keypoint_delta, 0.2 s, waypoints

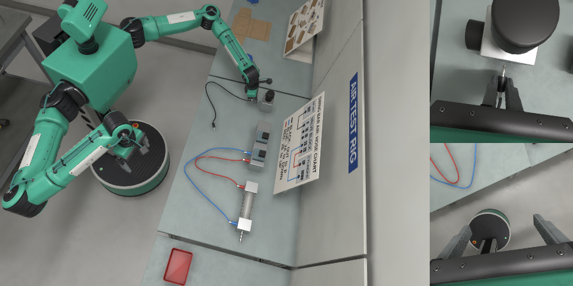R -223 972 438, 12 99 -6, -45 1 -89, 110. L 326 1278 952, 30 95 -6, -23 1 -97, 14. Base. Camera 2177, 7 89 46, 100 -7 0

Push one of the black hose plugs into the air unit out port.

R500500500500501499500500499 L510501498504498512498499485 B500500500
